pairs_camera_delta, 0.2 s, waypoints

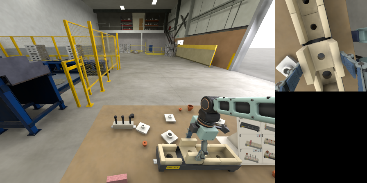R 298 300 495, -2 89 46, 0 46 -89, 95. Base. Camera 651, 0 -89 -46

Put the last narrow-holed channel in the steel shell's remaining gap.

position x=+0 y=+2 z=+1 rotation rx=+0.1 ry=+0.0 rz=-0.2 grip=-13 | base forward=+0 left=+0 turn_left=+0.0
